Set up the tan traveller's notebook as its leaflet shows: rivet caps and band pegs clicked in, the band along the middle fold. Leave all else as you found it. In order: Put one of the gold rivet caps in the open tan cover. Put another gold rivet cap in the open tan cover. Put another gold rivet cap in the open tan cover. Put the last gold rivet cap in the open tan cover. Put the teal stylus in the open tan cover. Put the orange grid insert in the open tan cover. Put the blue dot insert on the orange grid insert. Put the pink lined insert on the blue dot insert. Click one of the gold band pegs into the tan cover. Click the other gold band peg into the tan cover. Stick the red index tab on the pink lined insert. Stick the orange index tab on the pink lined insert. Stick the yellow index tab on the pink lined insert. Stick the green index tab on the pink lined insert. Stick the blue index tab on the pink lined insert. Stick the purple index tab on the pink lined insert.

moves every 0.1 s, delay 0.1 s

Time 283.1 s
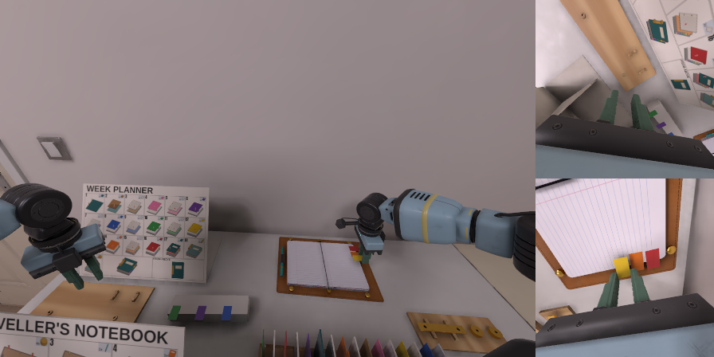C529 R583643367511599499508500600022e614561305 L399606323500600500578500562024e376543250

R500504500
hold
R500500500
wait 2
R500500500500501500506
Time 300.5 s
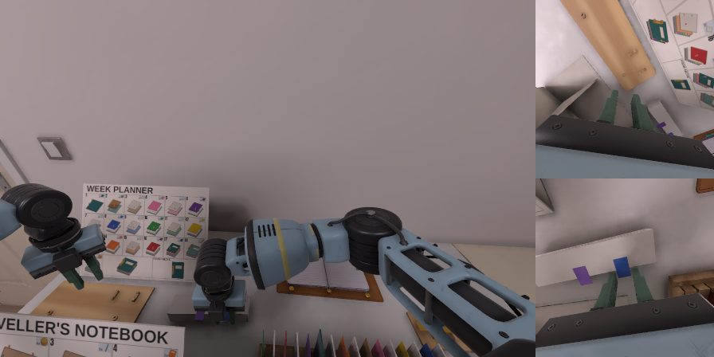C529 R474639318500600500600500499028e549570320 L399606324500600500578500562024e376543250

hold
R500500500500499500492
hold
hold
hold
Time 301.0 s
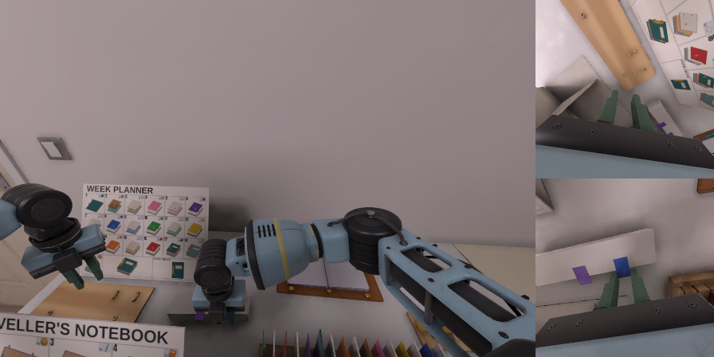C529 R474639318500600500600500500022e549570320 L399606324500600500578500562024e376543250

R500498500
R500494500e501493501
R509488503500496500500
R525484509500488499500
R539486514499481499500
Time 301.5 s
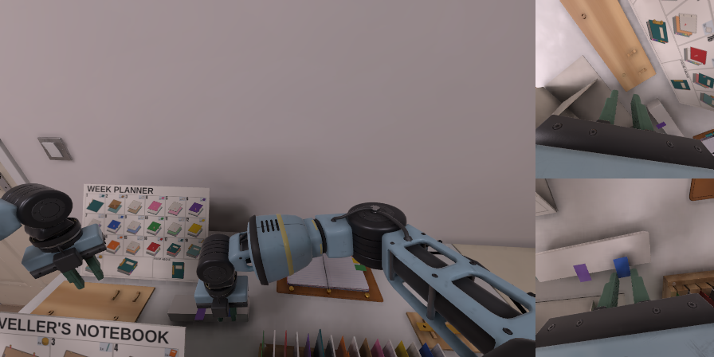C529 R479635320501600500600499509022e555566322 L399606324500600500578500562024e376543250

R547490517499477499500
R551493518499475498500e546487501
R552495518499474498500e545487498
R552497518499476498500e545490495
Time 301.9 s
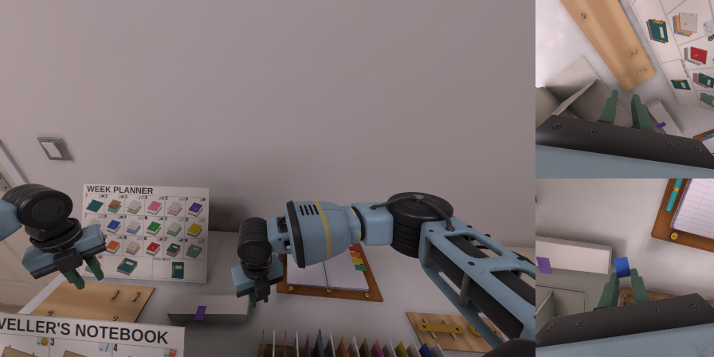C529 R501631328503600499589498545022e574561322 L399606324500600500578500562024e376543250

R553500517499480498500e545493492
R552502517499483499500e543495489
R552504517500485499500e542496486
R552505516500486499500e540496484
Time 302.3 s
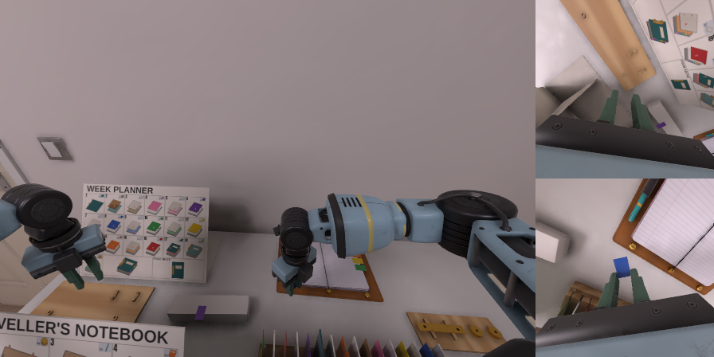C529 R522631335505600499576497565022e590559319 L399606324500600500578500562024e376543250

R552505516499486499500e536496483
R552505517499485498500
R552505517499485498500
R552506516499484499500
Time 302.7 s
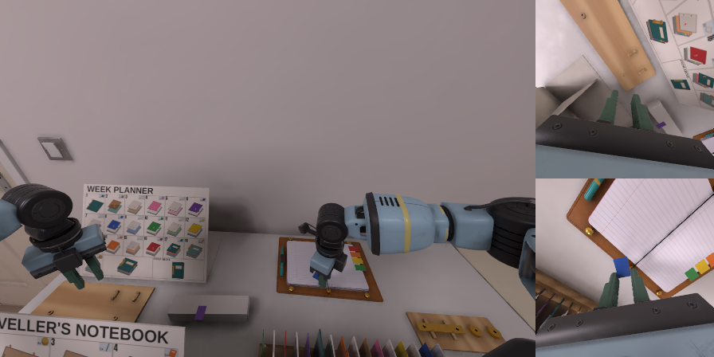C529 R548634343507600499557497582022e610557310 L399606324500600500578500562024e376543250

R552506517499480499500
R551507517498477498500
R552508517498475498500e517496486
R546511515498477498500
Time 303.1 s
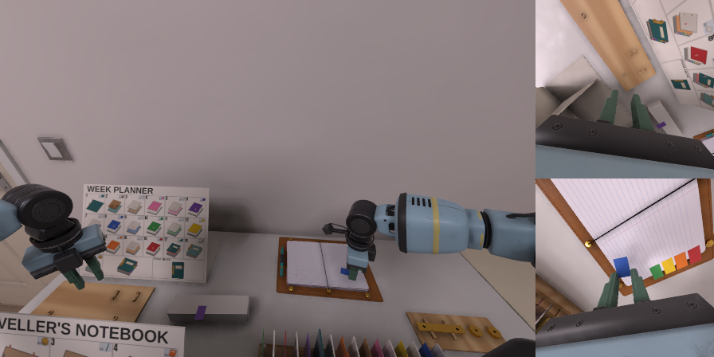C529 R571637350510600499526499597022e619556302 L399606324500600500578500562024e376543250

R536515513499482499500
R522515508500489499500
R509507503500495499500
hold
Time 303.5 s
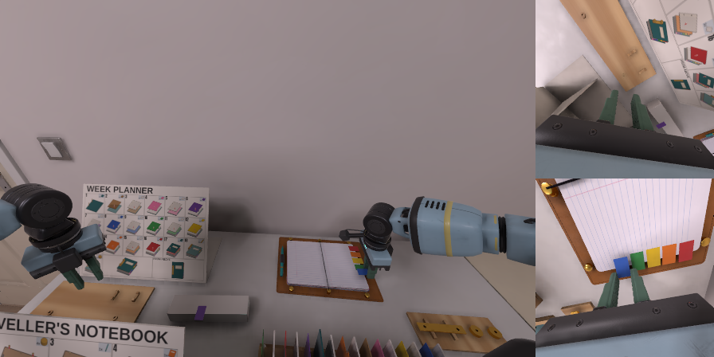C529 R582642354511599499508500600022e621557300 L399606324500600500578500562024e376543250

hold
hold
hold
R500504500
R500507500
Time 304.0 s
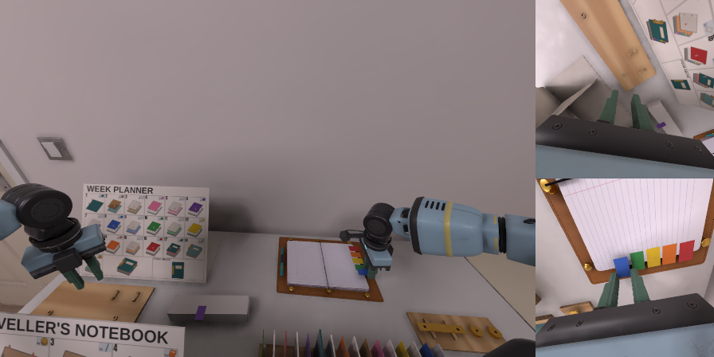C529 R582642354511599499508500600022e621557300 L399606324500600500578500562024e376543250

R500506500
R500503501
hold
R500501500
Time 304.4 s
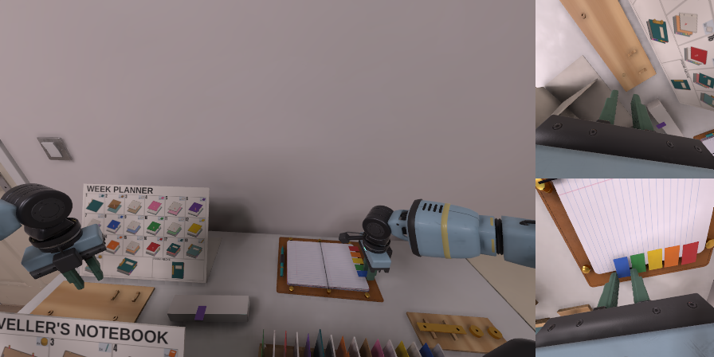C529 R582644354511599499508500600022e621558300 L399606324500600500578500562024e376543250

hold
hold
R500500500500500500506
hold
hold
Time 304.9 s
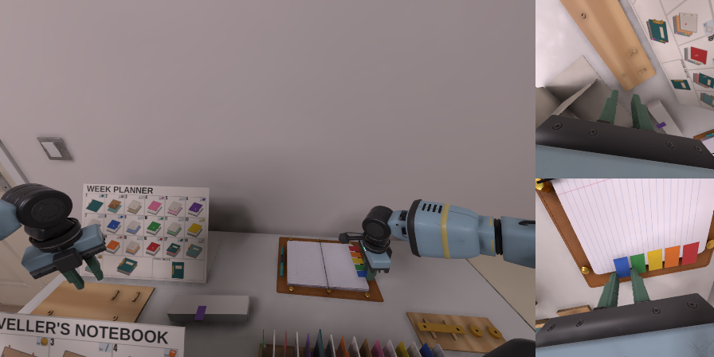C529 R582645354511599499508500600028e621558300 L399606324500600500578500562024e376543250

hold
R499499499
R495498496
R489497493500500501500
